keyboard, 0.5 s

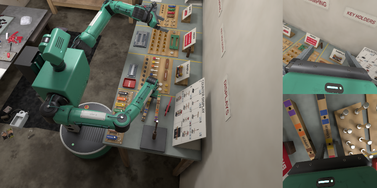R 70 1277 715, -5 98 -17, -96 0 29, 36. L 163 851 1069, 85 51 15, 18 0 -98, 110. Base. Camera 1299, 1 85 52, 100 -1 0

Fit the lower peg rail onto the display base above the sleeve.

R> a1 r9 x36
